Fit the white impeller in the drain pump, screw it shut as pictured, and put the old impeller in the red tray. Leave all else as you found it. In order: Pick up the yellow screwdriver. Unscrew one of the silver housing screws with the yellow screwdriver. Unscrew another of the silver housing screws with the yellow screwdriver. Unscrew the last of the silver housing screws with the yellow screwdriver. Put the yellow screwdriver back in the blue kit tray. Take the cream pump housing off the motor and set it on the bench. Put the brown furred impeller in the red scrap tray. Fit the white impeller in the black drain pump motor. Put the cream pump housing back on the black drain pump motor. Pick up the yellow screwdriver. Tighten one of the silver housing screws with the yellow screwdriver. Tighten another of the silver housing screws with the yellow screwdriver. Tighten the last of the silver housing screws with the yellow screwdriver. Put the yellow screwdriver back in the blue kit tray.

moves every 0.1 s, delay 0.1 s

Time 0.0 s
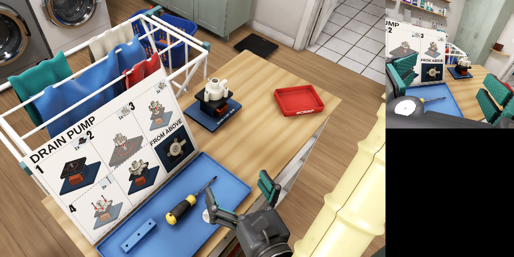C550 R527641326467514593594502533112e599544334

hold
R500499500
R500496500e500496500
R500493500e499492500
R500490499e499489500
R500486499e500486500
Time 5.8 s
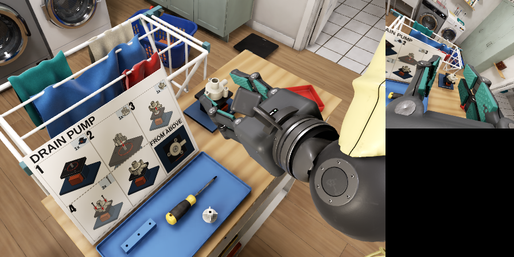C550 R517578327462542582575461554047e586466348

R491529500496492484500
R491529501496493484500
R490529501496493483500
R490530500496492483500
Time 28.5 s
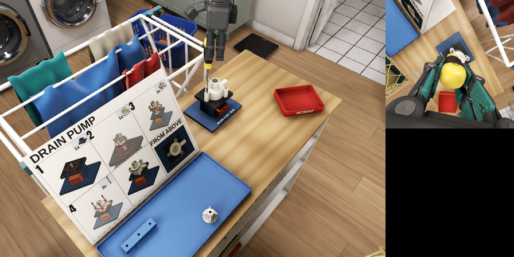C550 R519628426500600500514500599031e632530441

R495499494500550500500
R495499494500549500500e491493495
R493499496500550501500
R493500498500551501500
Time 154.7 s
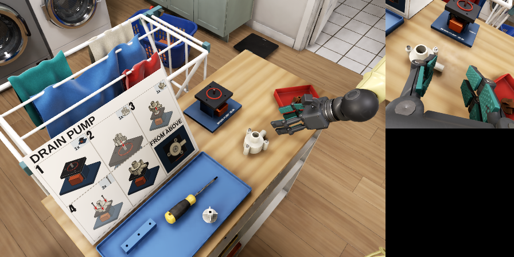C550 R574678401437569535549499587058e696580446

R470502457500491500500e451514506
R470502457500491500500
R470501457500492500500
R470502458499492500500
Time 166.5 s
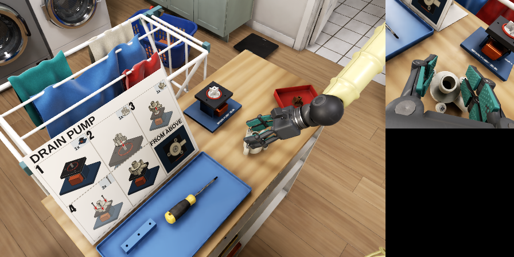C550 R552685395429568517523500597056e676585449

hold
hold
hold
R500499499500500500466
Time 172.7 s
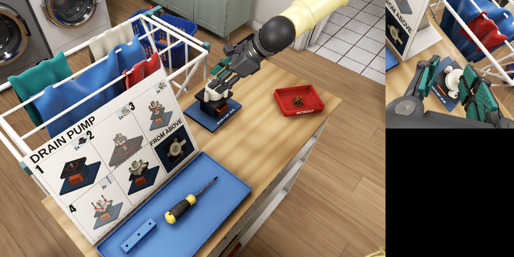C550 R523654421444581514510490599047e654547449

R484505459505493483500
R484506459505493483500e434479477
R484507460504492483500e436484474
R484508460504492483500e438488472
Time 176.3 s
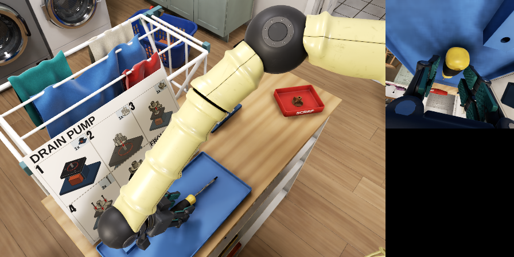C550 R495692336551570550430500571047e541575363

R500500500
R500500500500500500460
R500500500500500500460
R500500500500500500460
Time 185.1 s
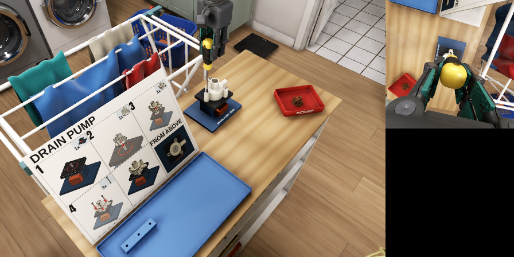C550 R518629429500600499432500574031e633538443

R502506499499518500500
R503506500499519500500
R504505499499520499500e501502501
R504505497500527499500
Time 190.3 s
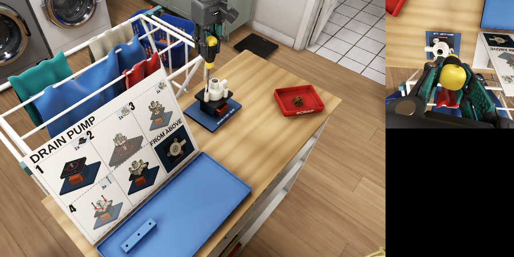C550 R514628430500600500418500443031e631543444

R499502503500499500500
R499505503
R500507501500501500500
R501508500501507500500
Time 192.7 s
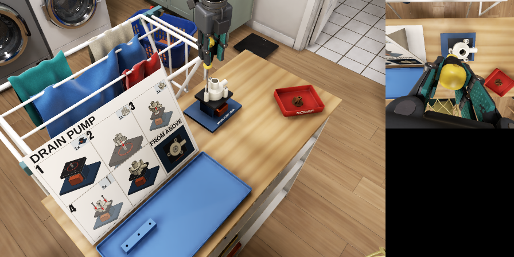C550 R516629423500600503591499540031e628529440

R492507500498552502500
R493507501498552502500
R494507503499552502500e495497497
R494506504499553502500
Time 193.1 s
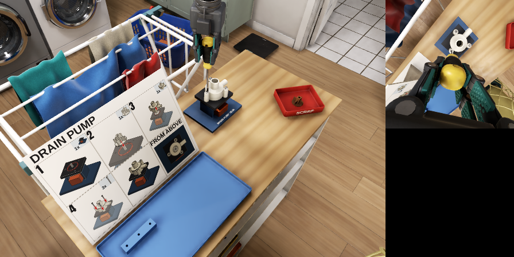C550 R513629424501600502593499463031e623525437

R495504506499555502500
R497501504499542502500
R499497501500520502500
R501495499500493501500
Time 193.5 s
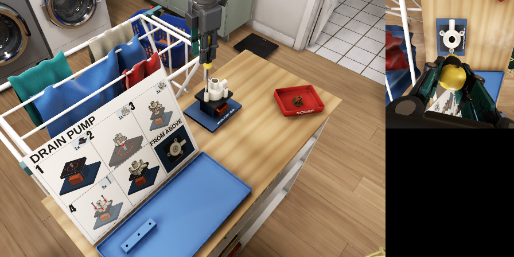C550 R511629426500600500550500413031e621522435

R503496496500467500500
R504499494500451499500
R505500494500448499500
R505500496500448500500
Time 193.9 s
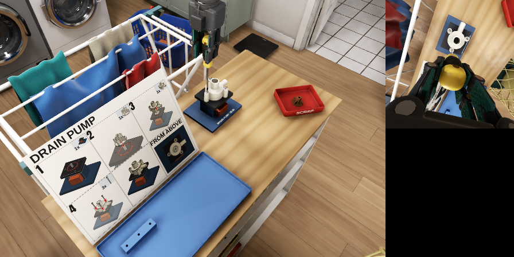C550 R513628424500600500587500451031e623523436

R507500497500448500500e511513508
R507500498500448500500e511514508
R507500499500450500500e510512507
R507500501500451499500
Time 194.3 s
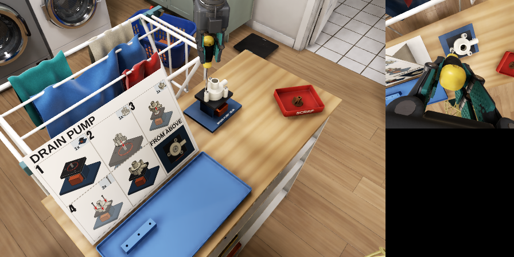C550 R516628423499600500596501527031e628528439

R506500502500450499500
R505500503500450500500
R505500504500451500500
R504500505500451500500
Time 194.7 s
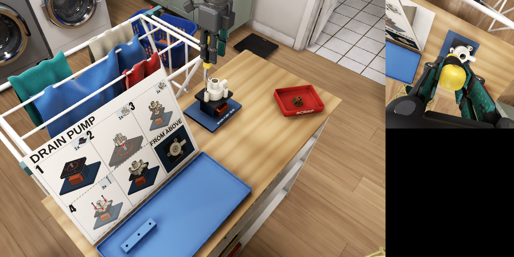C550 R518628424500600500550500586031e631532442

R502499506500451500500
R501499506500450500500e505511504
R501500506501450500500e504512504
R499501506501450500500
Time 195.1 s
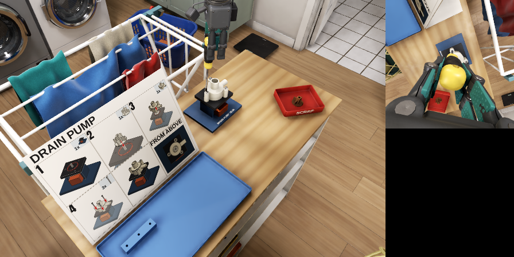C550 R519628427500600499477501597031e634536443

R498500506500450499500
R496500505500450499500
R495500504500450500500
R494499504500451500500
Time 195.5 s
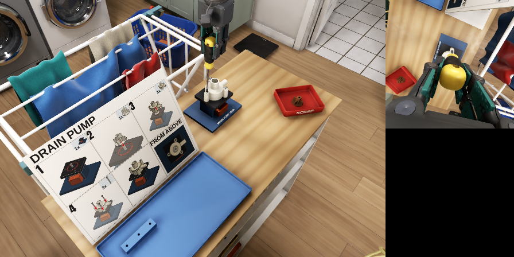C550 R518628430500600500416501554031e634540444

R494499503500451500500e497509501
R494500501500450500500
R493500500500451500500
R493499499501451500500
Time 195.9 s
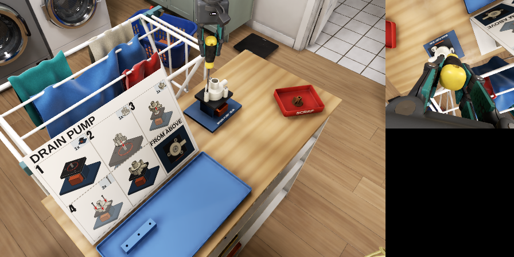C550 R515628431500600500402500481031e632543444

R495500498501464500500
R498499498500484500500
hold
hold
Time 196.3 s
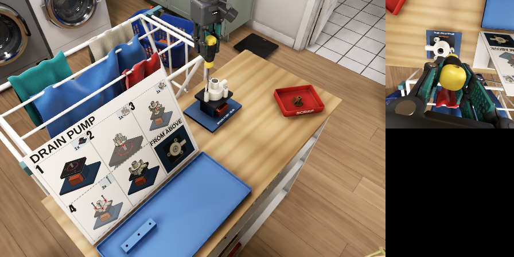C550 R514628431500600500419500442031e631544444

R499500499
R499501499
R499502500
R500504500
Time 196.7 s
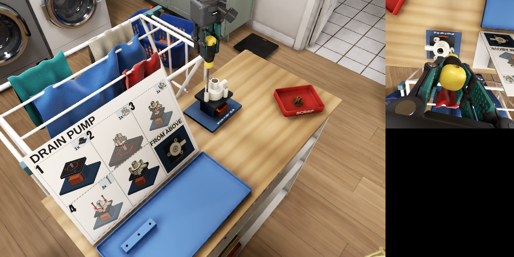C550 R514629431500600500418500442031e630544444

R500507500
R501508500500506500500
R502508501500515500500
R504508501500527500500
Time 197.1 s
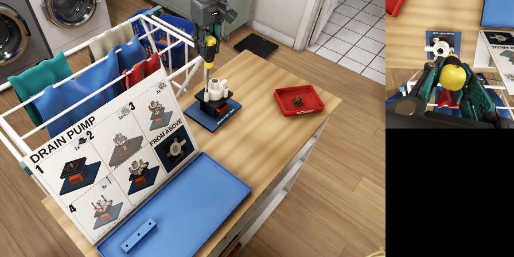C550 R514629431500600500415500448031e630544444

R506508500500538500500e506503502
R507508498500545500500e507502502
R507508498500549500500e506498501
R507508497499550500500e504495500
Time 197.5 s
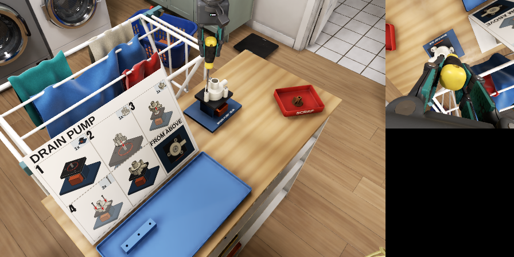C550 R516629431499600501400499504031e633544445

R506508495499551500500e503496500
R505508494499550500500
R504508494498549500500
R503508494498549499500
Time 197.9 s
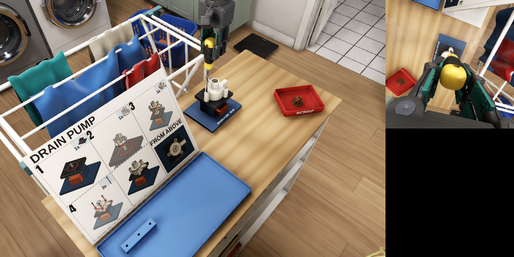C550 R519629429499600501430498572031e634540444

R502508493498548499500
R501508492498549500500
R500508492498549500500
R498508493497550500500e494499498
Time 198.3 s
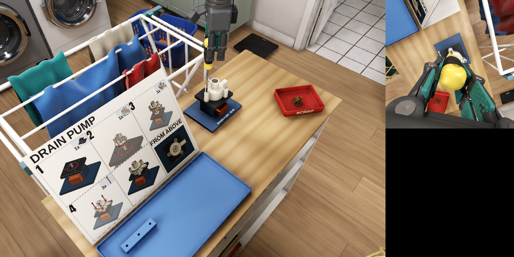C550 R519629426499600502497498600031e634536443

R497508493497550500500e493499498
R496508493497550500500e493498498
R495507494497550501500e492497497
R494507495497550501500e492498497
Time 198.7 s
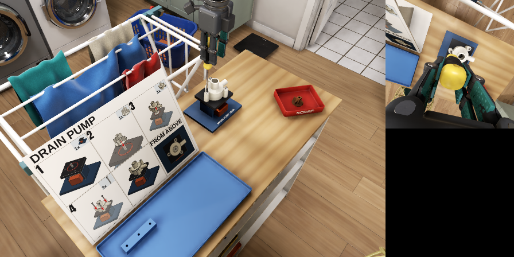C550 R518629424500600502567498574031e631533442

R493507496497550501500
R492507498497551501500
R492507499498552502500
R493507501498552502500
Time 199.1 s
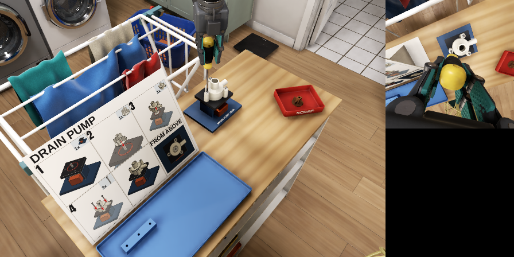C550 R515629423501600502600499506031e626529439

R494507503498553503500
R494506504499553502500
R495505505499554502500e495494496
R496502505499548502500e498494497
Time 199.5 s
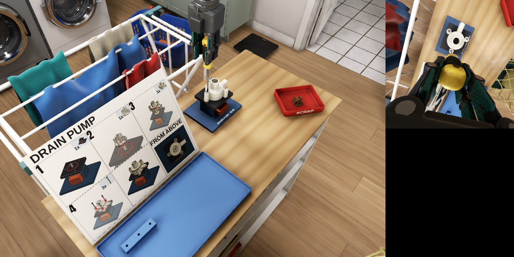C550 R512629425501600501574500433031e622525436

R498498503500527501500e500497499
R500496500500502501500
R502496496500474500500
R503498494500454500500
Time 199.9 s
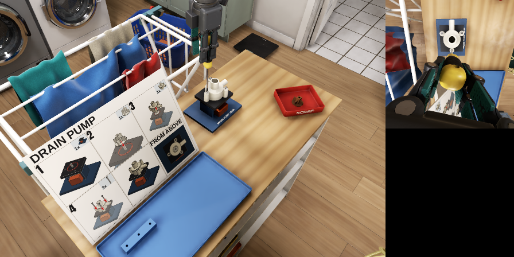C550 R512628426500600500555500417031e622523436

R505500494500448500500
R506500495500448499500
R506500497500448499500
R506499497500449500500
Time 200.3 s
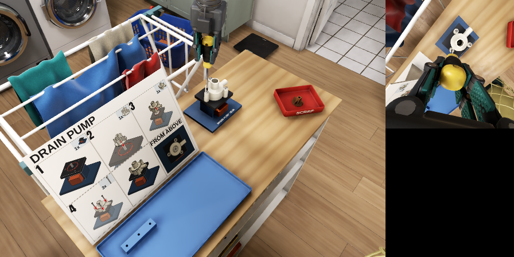C550 R514628423500600500598500481031e625527438

R508500499500450500500
R507500500500450500500e510513507
R506500502500450499500
R506500503500450499500
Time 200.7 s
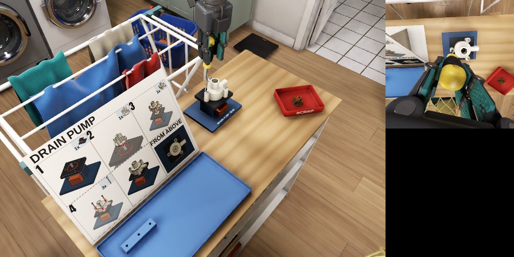C550 R517628423500600500583500555031e630531441

R505500503500450500500
R504499505500451500500
R504499506500451500500
R502500506500451500500
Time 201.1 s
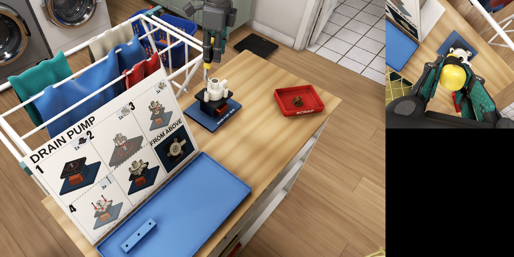C550 R519628426500600500522500598031e633535443

R501501506500452500500e503510503
R499500506500452499500e502511503
R498500506501452500500
R497500506501452500500
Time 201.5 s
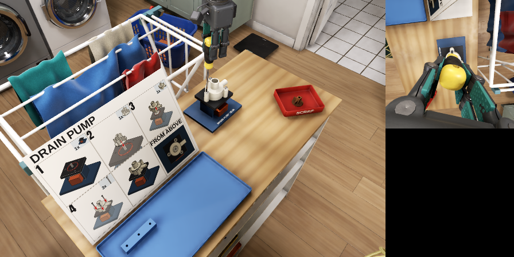C550 R519628428500600499450501587031e635539444

R496500505500451500500
R495499504500451500500
R494499503500451500500
R493500501500451499500e495508500
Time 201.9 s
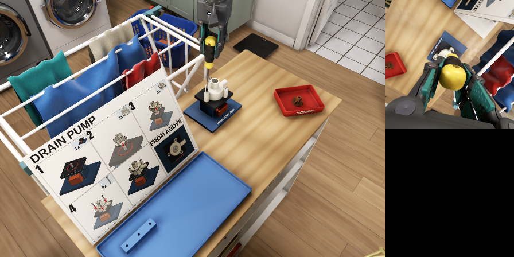C550 R517628431500600500404500530031e634541445

R493500500501450499500e494509500
R493500499501450500500
R493499499500455500500
R496499499500473500500
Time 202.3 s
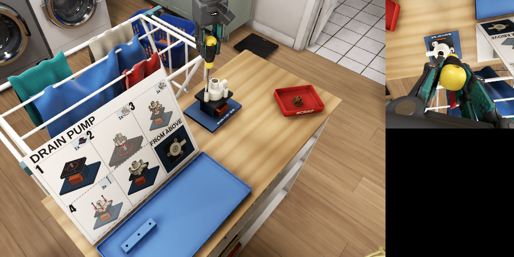C550 R514628431500600500410500456031e632545445

hold
hold
hold
R500504499
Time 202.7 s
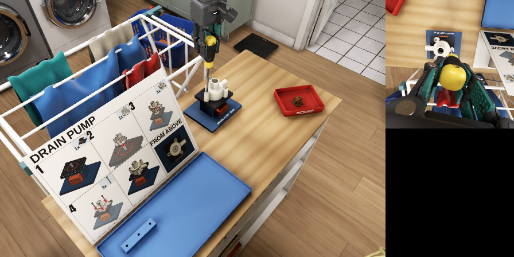C550 R514628431500600500418500443031e631545444

R500509499
R500507500500506500500
R502505500499515500500
R504505500500527500500
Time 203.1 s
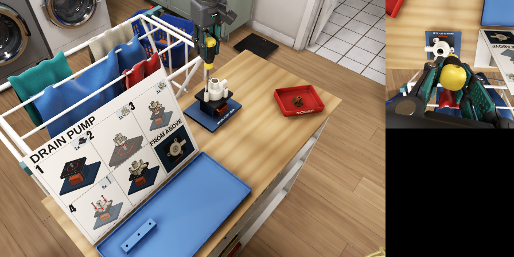C550 R514630431500600500414500449031e630546444

R506505500500538500500
R507505499499545500500
R507505497499549500500e505499501
R506505496499550500500e505499501
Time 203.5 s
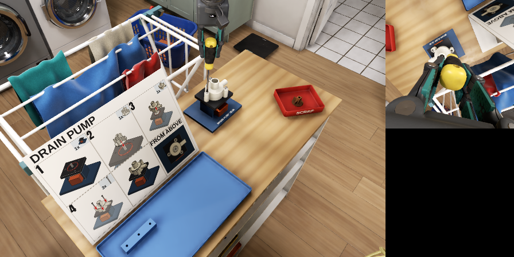C550 R516630431500600501400500506031e633543445

R506505495499550500500e504499501
R505505494499550500500e502497500
R504505493498550500500
R502505493498550500500
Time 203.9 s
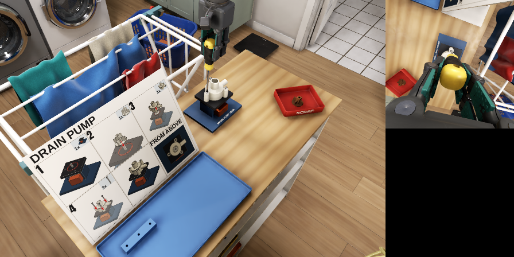C550 R519630429499600501432499573031e634541445

R501505492498550500500
R500505492498550500500
R499505492498550500500
R498505492498550501500e495497498
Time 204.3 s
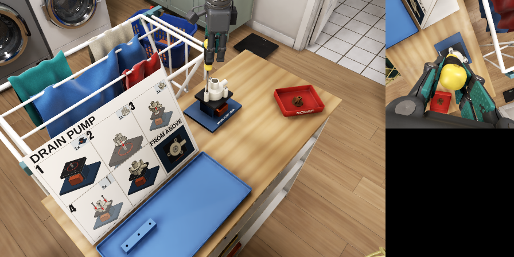C550 R519630426500600502501498600031e634538444

R496505492498551501500e495498498
R495505494498550501500e494498498
R494505495498550501500
R493505496498550501500
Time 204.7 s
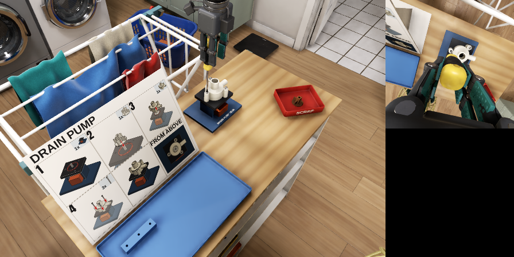C550 R518630424500600502570498571031e631534442

R493505496498550501500
R492504498498551502500
R492504500499552502500
R493504501499553502500
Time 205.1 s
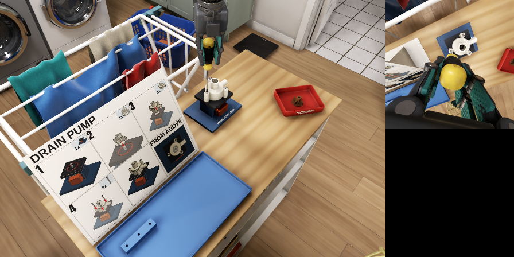C550 R515630423501600501600499502031e626530440

R493504502499553502500e495496497
R494503504499553502500
R495501505499554502500
R496498504500544501500
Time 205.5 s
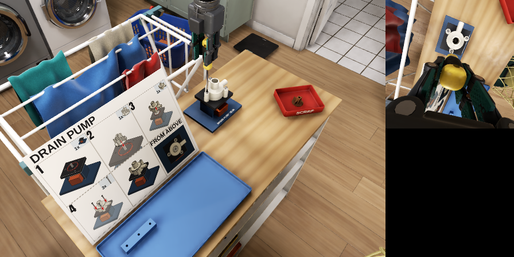C550 R512630425501600500571500429031e623527437

R498495502500522501500
R500493499500496501500
R502496495500470500500
R504499494500454499500
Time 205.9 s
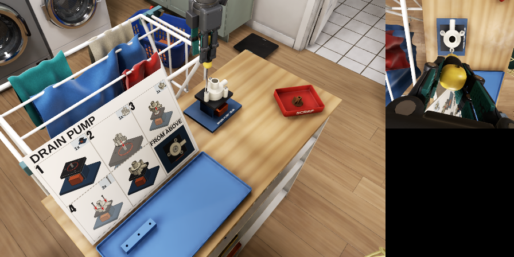C550 R512628425500600500558500419031e623524436

R505500495500449500500e508513507
R505500495500449500500e510514508
R506500496500448500500
R507500498500448499500
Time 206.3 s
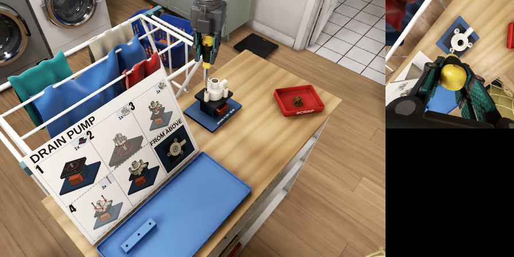C550 R514628423500600500598500483031e626529439

R507500499500449499500
R507500500500450500500
R507499502500450500500
R506500503500451500500
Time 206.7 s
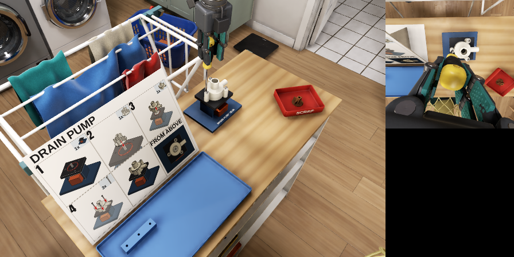C550 R517628423500600500582500557031e630532441

R505500504500451500500e508511505
R504500505500450499500e508512505
R503500505500451499500
R502499506500452500500
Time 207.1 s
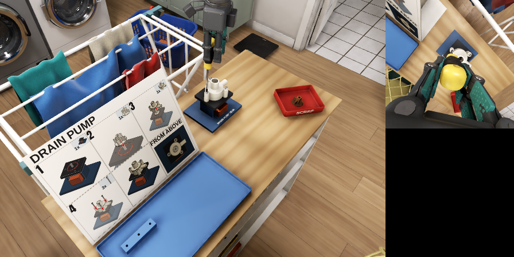C550 R519628426500600500520500598031e634537443

R501499506500452500500
R499500506500452500500
R498500506501452500500
R497500506501452500500
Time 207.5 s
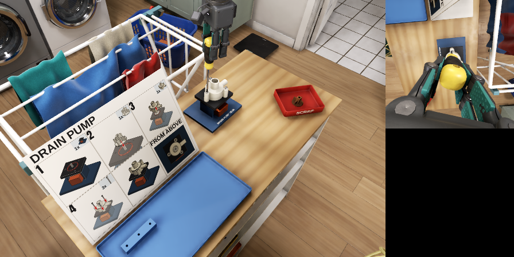C550 R519628429500600499448500586031e635539444

R495499505500452500500e497508501
R494499503500451500500e497509501
R494500503500450500500e496510501
R494500502500451500500
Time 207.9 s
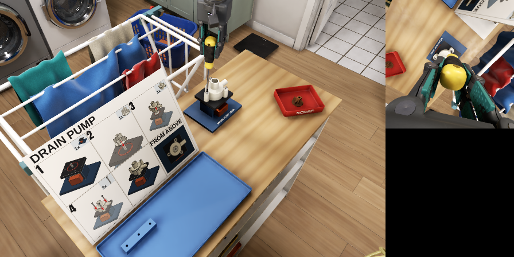C550 R517628431500600500404500527031e634543445

R493500500501451500500
R493500499501450500500
R493499498500456499500
R496499499500476500500
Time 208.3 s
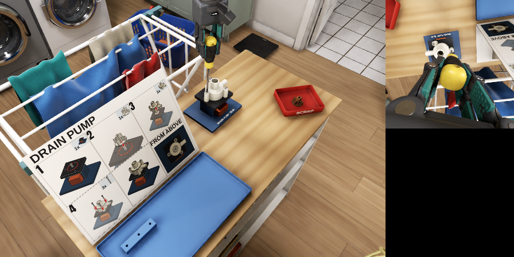C550 R514629431500600500411500454031e632545445

hold
R501499499500499500500
hold
hold
